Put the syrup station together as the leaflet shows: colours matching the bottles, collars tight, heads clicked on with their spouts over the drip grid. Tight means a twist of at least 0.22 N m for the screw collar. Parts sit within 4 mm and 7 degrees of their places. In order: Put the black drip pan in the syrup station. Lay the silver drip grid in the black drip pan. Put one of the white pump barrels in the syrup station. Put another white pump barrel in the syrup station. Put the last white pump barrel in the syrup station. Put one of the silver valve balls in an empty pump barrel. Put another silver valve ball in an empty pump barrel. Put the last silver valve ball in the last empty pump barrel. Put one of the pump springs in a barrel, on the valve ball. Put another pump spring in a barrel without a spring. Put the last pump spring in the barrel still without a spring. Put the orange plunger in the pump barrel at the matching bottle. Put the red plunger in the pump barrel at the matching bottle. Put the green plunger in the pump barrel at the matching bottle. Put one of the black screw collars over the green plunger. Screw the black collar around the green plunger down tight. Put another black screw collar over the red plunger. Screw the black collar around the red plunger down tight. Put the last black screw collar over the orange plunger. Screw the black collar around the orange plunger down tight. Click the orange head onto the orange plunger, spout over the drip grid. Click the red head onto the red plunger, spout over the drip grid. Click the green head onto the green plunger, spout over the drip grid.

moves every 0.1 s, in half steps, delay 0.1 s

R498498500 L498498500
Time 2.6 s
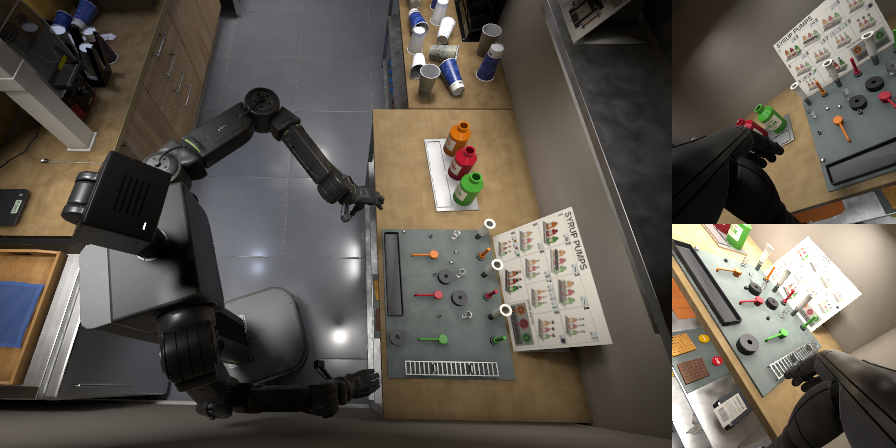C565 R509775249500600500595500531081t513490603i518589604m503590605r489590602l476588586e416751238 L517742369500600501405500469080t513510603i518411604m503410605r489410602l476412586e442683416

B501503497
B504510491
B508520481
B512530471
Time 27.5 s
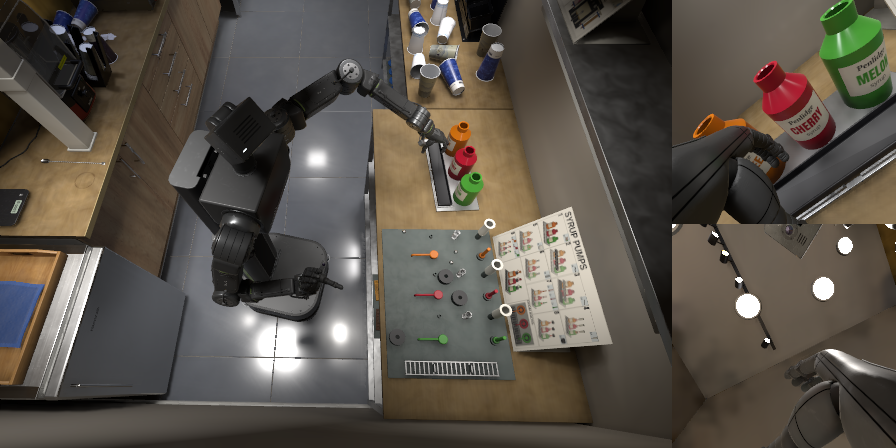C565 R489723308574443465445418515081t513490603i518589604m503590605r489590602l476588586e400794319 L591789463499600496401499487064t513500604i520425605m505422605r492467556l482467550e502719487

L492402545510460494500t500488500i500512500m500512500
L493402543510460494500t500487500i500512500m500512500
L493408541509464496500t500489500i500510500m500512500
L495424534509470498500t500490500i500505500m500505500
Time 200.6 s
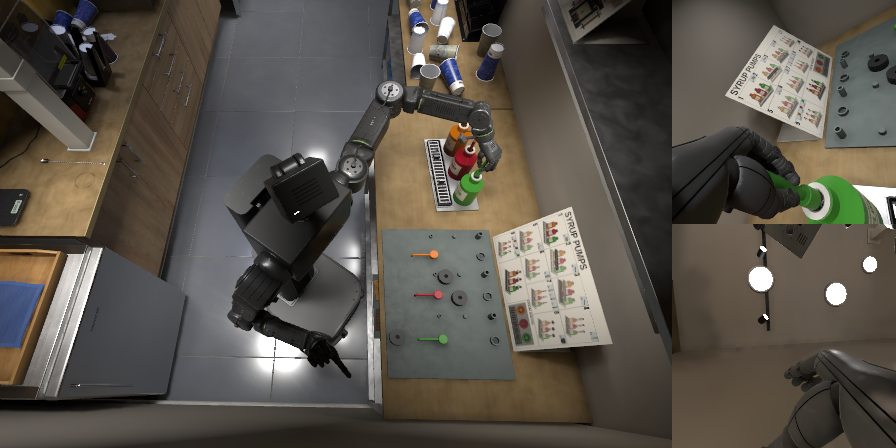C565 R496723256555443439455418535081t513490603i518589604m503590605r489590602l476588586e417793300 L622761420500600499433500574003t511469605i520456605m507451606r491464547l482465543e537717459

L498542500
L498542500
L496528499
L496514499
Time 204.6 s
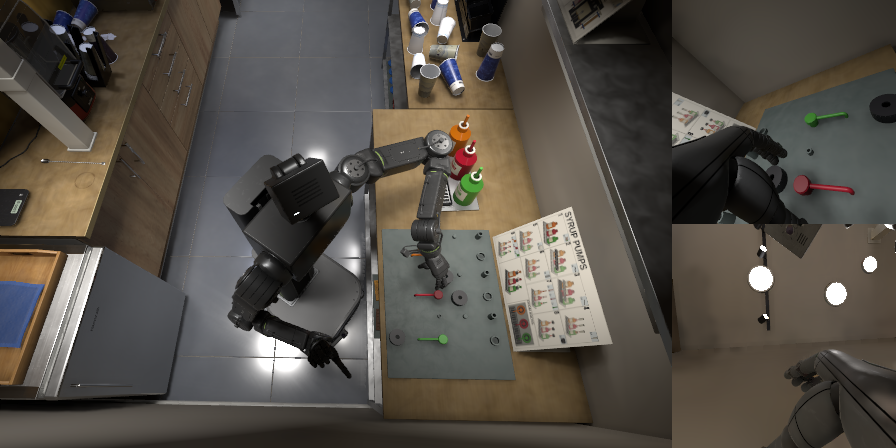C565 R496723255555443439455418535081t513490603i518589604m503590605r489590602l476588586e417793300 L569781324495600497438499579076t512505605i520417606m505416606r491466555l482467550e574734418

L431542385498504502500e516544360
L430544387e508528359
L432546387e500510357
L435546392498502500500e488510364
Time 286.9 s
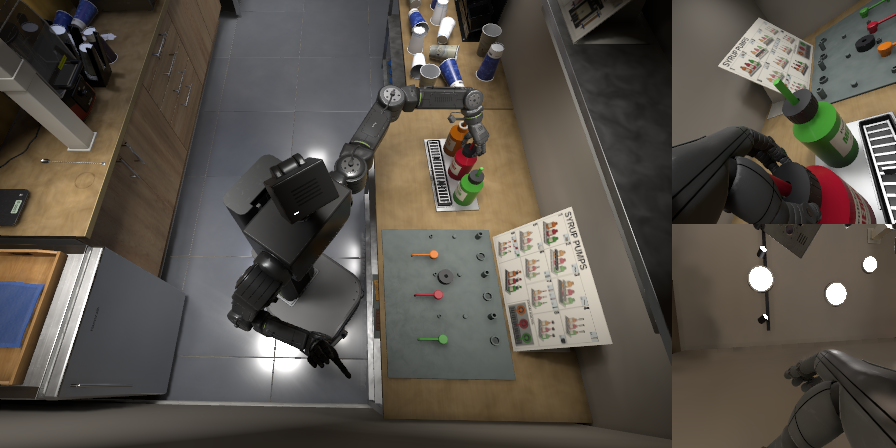C565 R495723255555443439455418535081t513490603i518589604m503590605r489590602l476588586e417793300 L621773449500600499444501583043t523489604i520434605m504433605r492465548l482466543e538722458

hold
hold
L502498502t494492499i500505499m501505499
L501494504502500500500t501500500i500500501m500501500
L501486504502494500500t500501500i500499500m500499500
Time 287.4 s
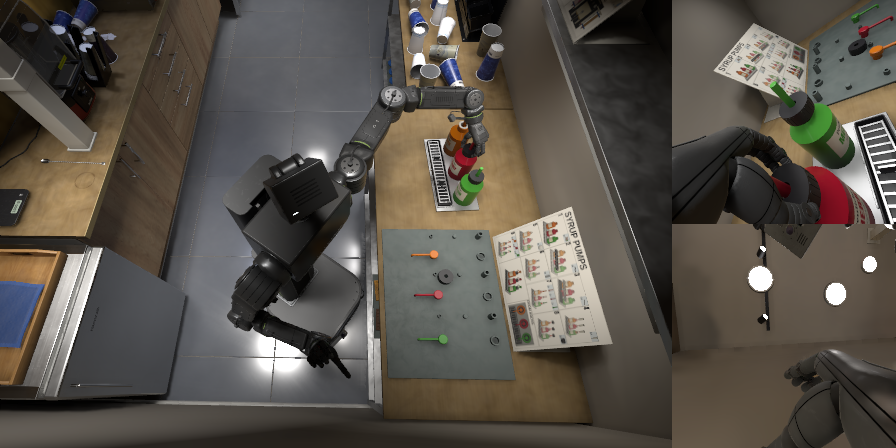C565 R495723255555443439455418535081t513490603i518589604m503590605r489590602l476588586e417793300 L620773449499600499446500584043t522489604i520434605m505432605r491465547l482465543e538722458

L502476502502486500500t499502500i500499500m500498500
L498458500500476498500t498502500i500499500m500498500
L496444499500466498500t499502500i500498500m500498500
L496434499500458498500t496507500i499492500m500492500r500501503l500500502
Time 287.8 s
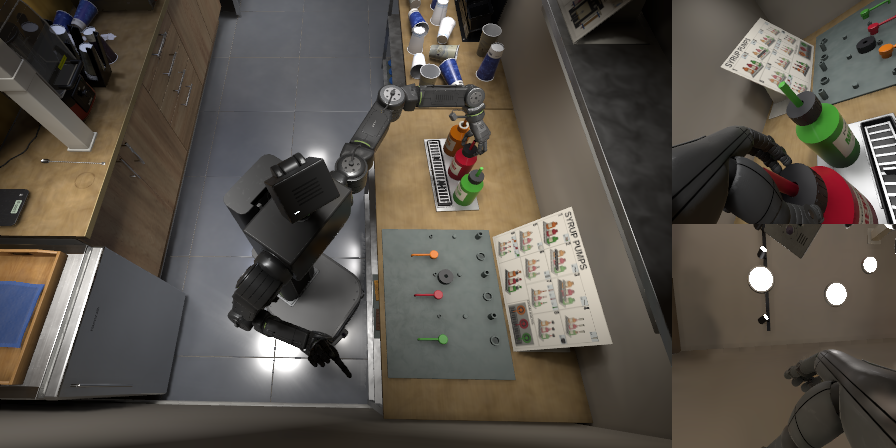C565 R496723256555443439455418535081t513490603i518589604m503590605r489590602l476588586e417793300 L621770450499600500440500580048t523491604i520431606m505430605r491465547l482465543e537721459

L497432495500456500500t493512500i499487499m500487499l500501503
L494430480500462500500t492512500i500488499m500489499r500502504l501503504
L488430461498470500500m500494500r500500505l501501504
L481436428498486500500t496503500i500497500r500500504l500500503e478494508
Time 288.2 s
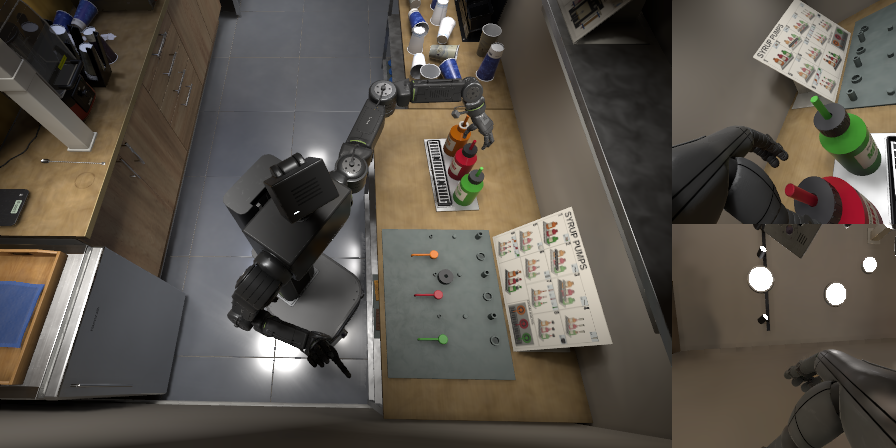C565 R495723256555443439455418535081t513490603i518589604m503590605r489590602l476588586e417793300 L621759449499600500422499563070t517502605i520419605m505419605r491466550l482466546e531719461

L473448400498500502500l500500502
L469472381498510502500r500500502
L468498374498514502500l500500501
L466518372498514502500
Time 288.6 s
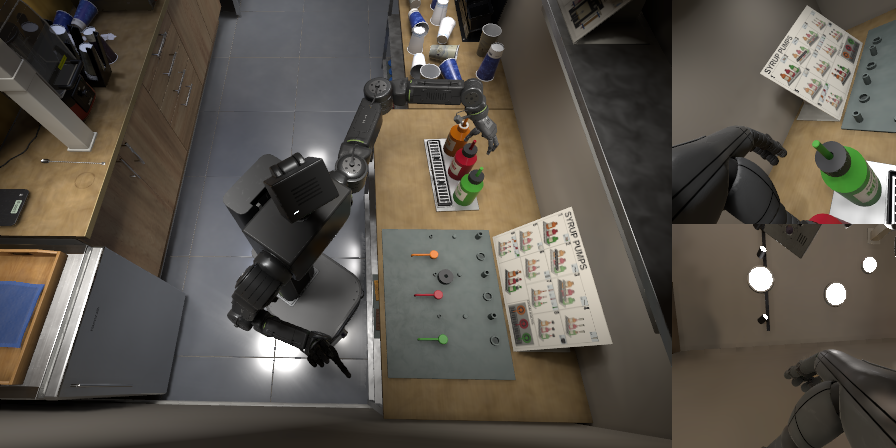C565 R495723256555443439455418535081t513490603i518589604m503590605r489590602l476588586e417793300 L617750434499600499420500559076t513505605i520416605m505417605r491466554l482467549e528717462

L466528372498514502500
L464530372498514502500
L464530372498514502500
L464532372498514502500
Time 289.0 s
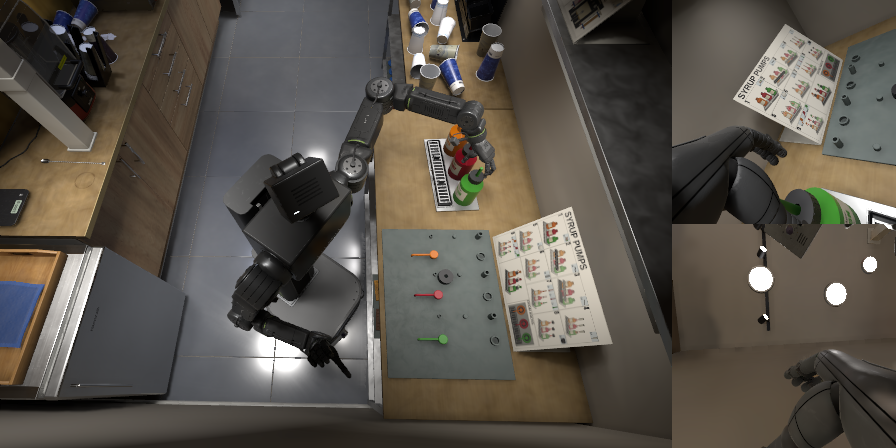C565 R496723256555443439455418535081t513490603i518589604m503590605r489590602l476588586e417793300 L612753413498600499424499565076t513505605i520416605m505417605r491466555l482467550e530716462

L464532372495514503500
L464532372495514503500
L466532372496514501500
L466534374498514502500
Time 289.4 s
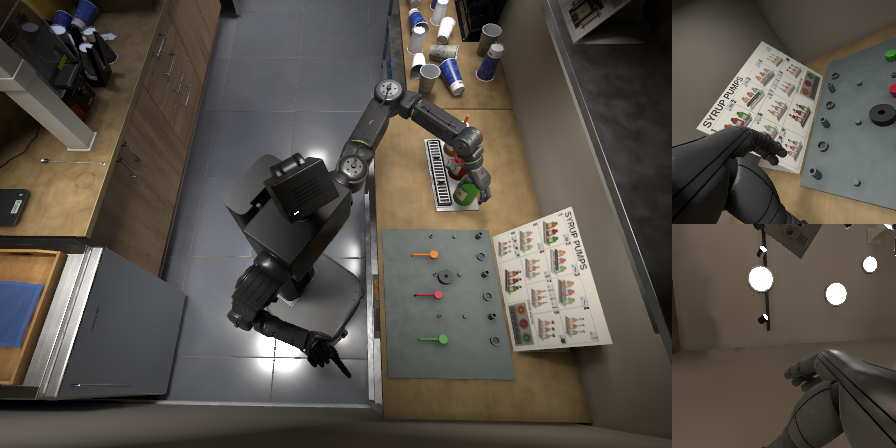C565 R496723256555443439455418535081t513490603i518589604m503590605r489590602l476588586e417793300 L606759391497600498430499571076t513505605i520416605m505417605r491466555l482467550e537716459

L465536376498514502500
L465542378498514502500
L467550380498514502500
L467562387498514502500
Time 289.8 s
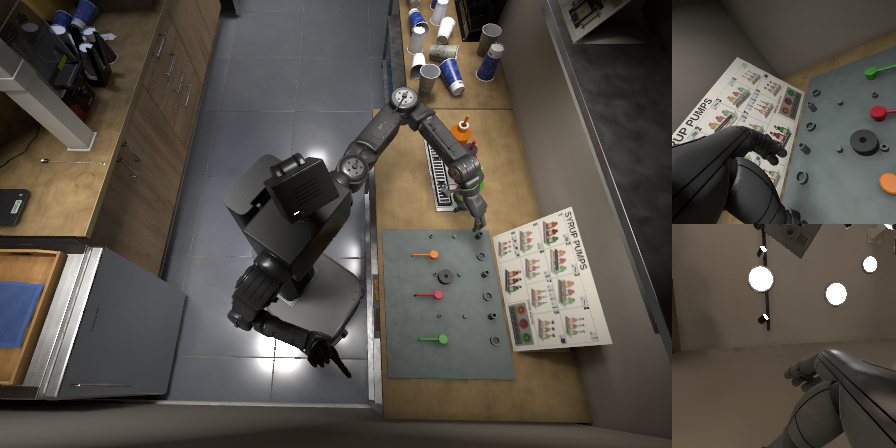C565 R496723256555443439455418535081t513490603i518589604m503590605r489590602l476588586e417793300 L601765369496600498436499577076t513505605i520416605m505417605r491466555l482467550e549719452

L468570393498514502500
L471582400498514502500
L473590408498514500500e555536434
L477596419498514500500e549534433
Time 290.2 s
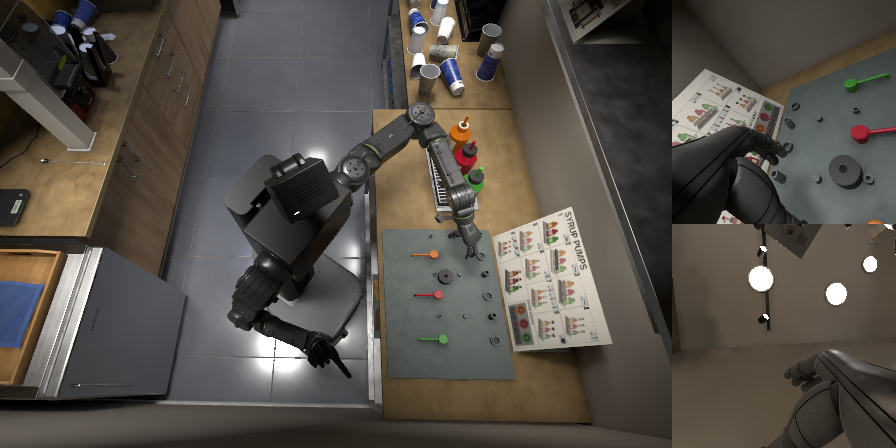C565 R496723255555443439455418535081t513490603i518589604m503590605r489590602l476588586e417793300 L596777350494600497442499582076t513505605i520416605m505417605r491466555l482467550e561725441

L478596430496514499500e540534437
L483582447498510500500e530534447
L489562465498508500500e518530463
L494534482
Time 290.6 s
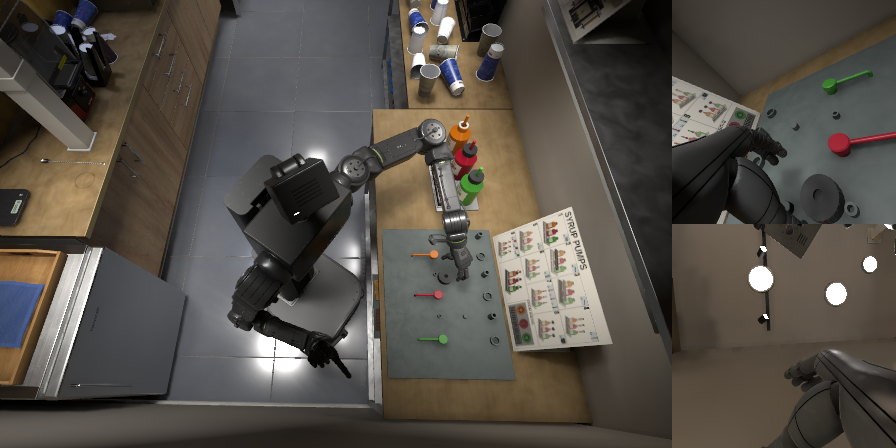C565 R496723255555443439455418535081t513490603i518589604m503590605r489590602l476588586e417793300 L593794337494600497449500586076t513505605i520416605m505417605r491466555l482467550e569731430

hold
hold
hold
hold
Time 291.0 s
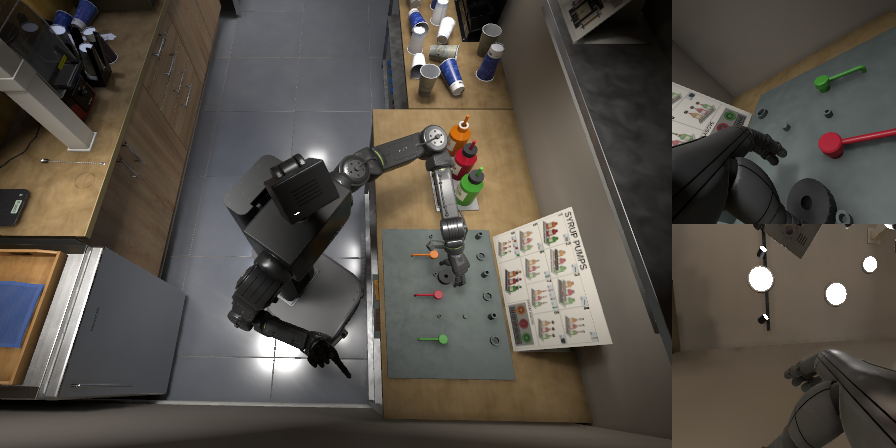C565 R496723255555443439455418535081t513490603i518589604m503590605r489590602l476588586e417793300 L593798335494600496451500587076t513505605i520416605m505417605r491466555l482467550e570733427

hold
L500500502
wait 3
L498520502
L499540504502498500500
L499552504
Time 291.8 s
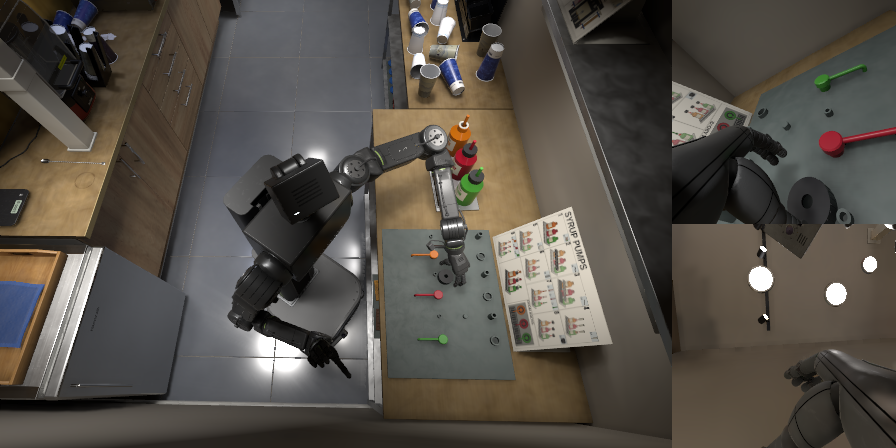C565 R496723255555443439455418535081t513490603i518589604m503590605r489590602l476588586e417793300 L593799335494600496451500587076t513505605i520416605m505417605r491466555l482467550e570734428

L500550502
L498536502
L496524501
hold
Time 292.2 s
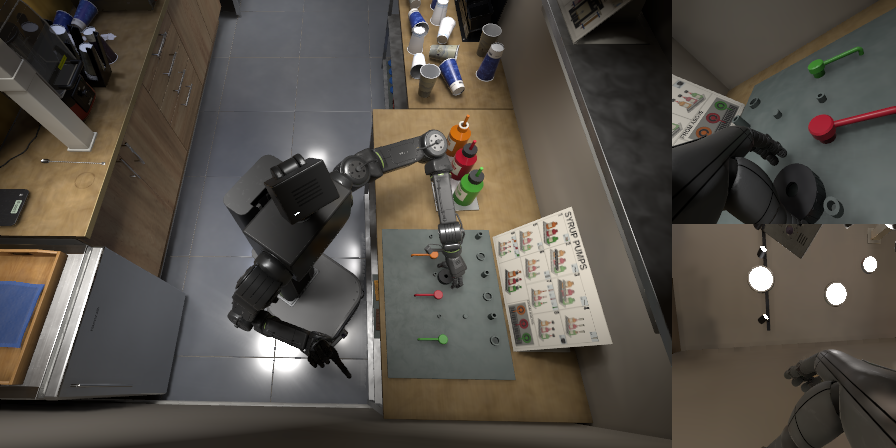C565 R496723255555443439455418535081t513490603i518589604m503590605r489590602l476588586e417793300 L593808335493600497450499587076t513505605i520416605m505417605r491466555l482467550e570737426

hold
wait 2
Lt500495500i500505500m500505500
hold
Li500505500m500505500
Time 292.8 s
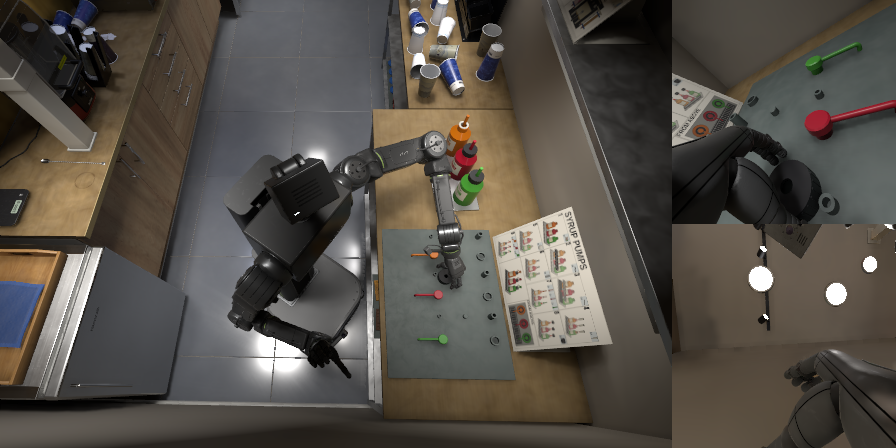C565 R496723255555443439455418535081t513490603i518589604m503590605r489590602l476588586e417793300 L593809335493600497450499587073t513504605i520418605m505418605r491466555l482467550e570738426

Lt499496500i500505500m500505500
Lt499496500i500505500m500505500
Lt500496500i500505500m500505500
Lt500496500i500505500m500505500
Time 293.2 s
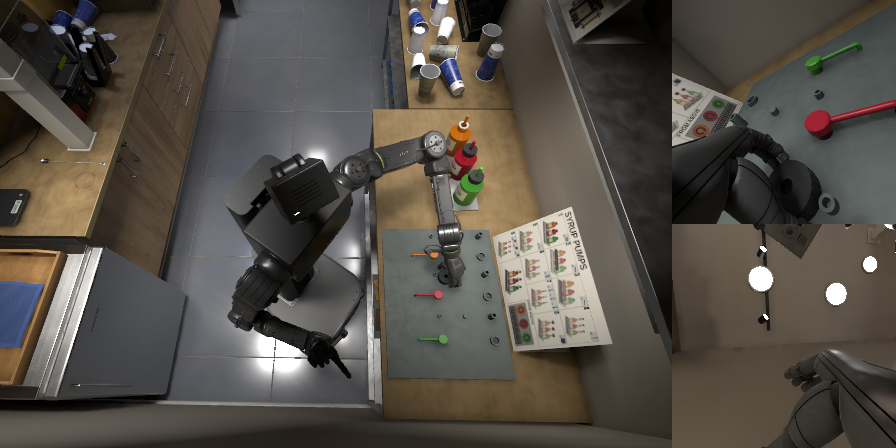C565 R496723255555443439455418535081t513490603i518589604m503590605r489590602l476588586e417793300 L593809335493600497450499587061t513498605i520425605m505425605r491466555l482467550e570738426

Lt500496500i500505500m500505500
Lt500496500i500505500m500505500
Lt500496500i500505500m500505500
Lt500500499i500505500m500505500
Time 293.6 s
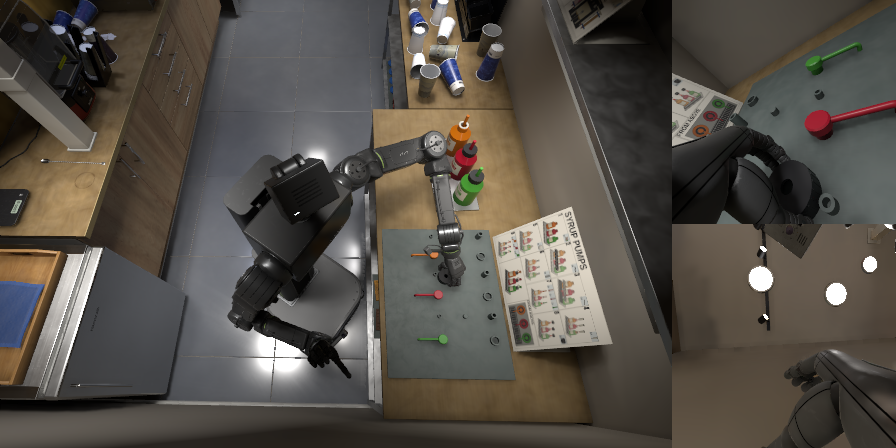C565 R496723255555443439455418535081t513490603i518589604m503590605r489590602l476588586e417793300 L593809335493600497450499587050t513494605i520431605m505431605r491466555l482467550e570738426

Lt500496500i500501500m500502500
Lt501488500i500503500m500504499r500500498l501500499
Lt501480498i500506499m500506498l501500498
L498494500t501481498i499508499m500508498r500500497
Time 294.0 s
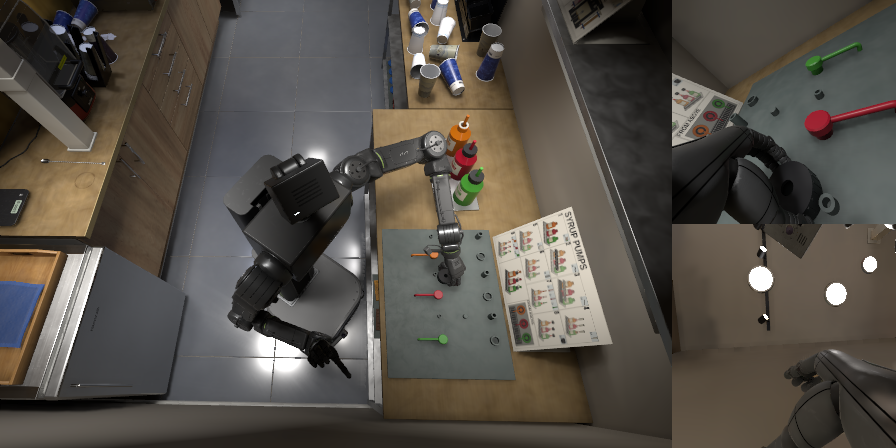C565 R496723255555443439455418535081t513490603i518589604m503590605r489590602l476588586e417793300 L593809335493600497450499587048t513493605i520432605m505432606r491466555l482467549e570738426

L498488500t501480498i499510499m500510498l501500498
L498476500i499511499m500511498r500500498l500500498
L498462500r500500498
L500454500r500500498l500500498
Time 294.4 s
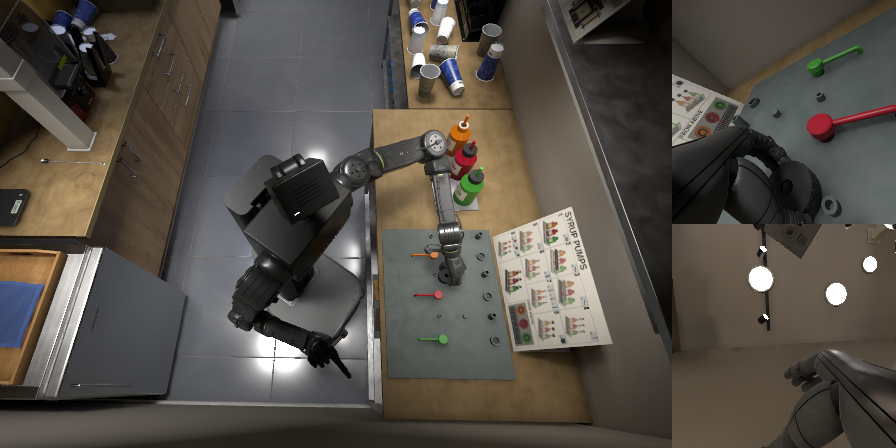C565 R496723255555443439455418535081t513490603i518589604m503590605r489590602l476588586e417793300 L593807335493600497450499586046t513492605i520433605m505433605r492466552l482467547e570737426

L498456500
L498466500t501480497i499509499r500500498l500499498
hold
hold
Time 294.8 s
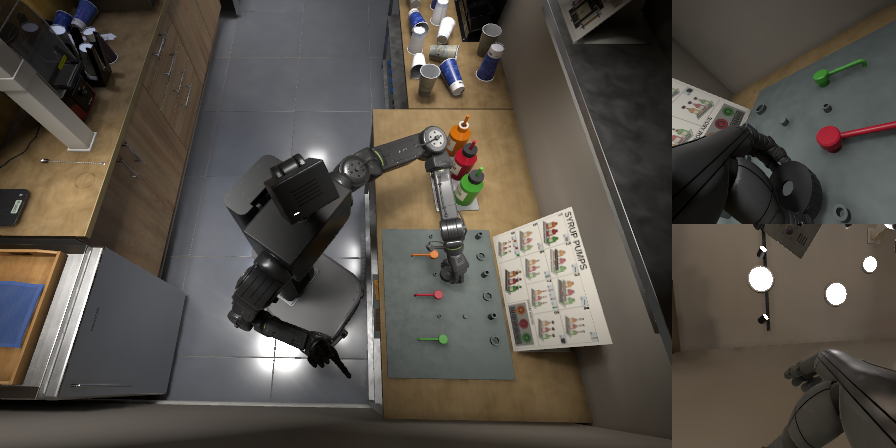C565 R496723255555443439455418535081t513490603i518589604m503590605r489590602l476588586e417793300 L593800335493600497450499586046t513492605i520433605m505433605r492466550l482466545e569734427

Lr500499498l500499499
hold
hold
L499484514500492500500
L504470529500484500500
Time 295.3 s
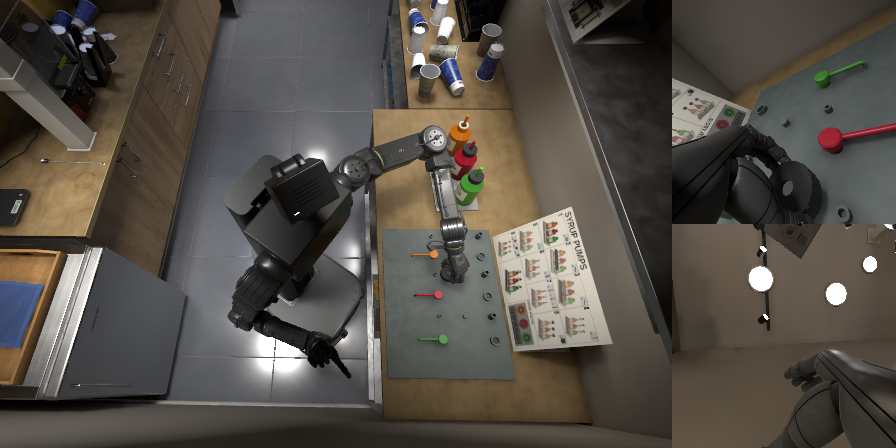C565 R496723255555443439455418535081t513490603i518589604m503590605r489590602l476588586e417793300 L593800335493600497450499586046t513492605i520433605m505433605r492466548l482465543e569734428

L509448553500472498500
L511434572502462498500
L514426587502456500500r500499499l500500499
L516424596502452500500
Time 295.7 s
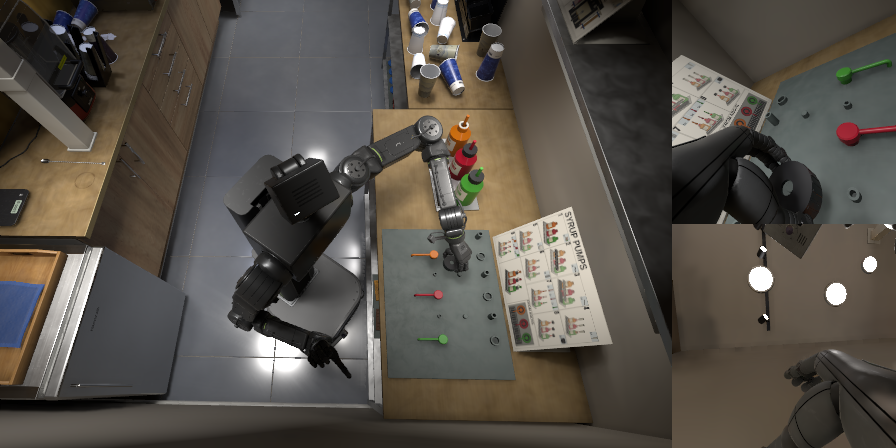C565 R496723255555443439455418535081t513490603i518589604m503590605r489590602l476588586e417793300 L595791345495600496436499576046t513492605i520433605m505433605r492465548l482465543e566730434

L517428600502452500500
L519432602502450500500
L518438606504452501500
L520440609504452501500
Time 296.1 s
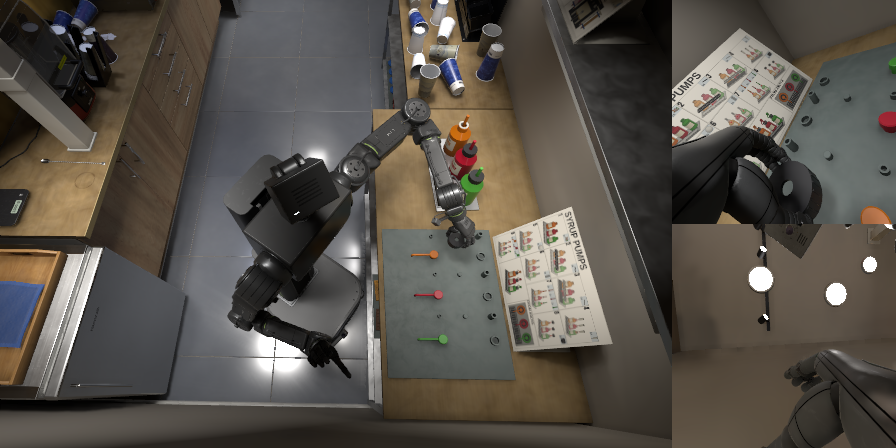C565 R496723256555443439455418535081t513490603i518589604m503590605r489590602l476588586e417793300 L598779362496600495416499555046t513492605i520433605m505433605r492465547l481465542e556723446

L519444611504452501500
L521446613502450500500
L520450615502450500500e434482539
L520450615502450500500e438488534
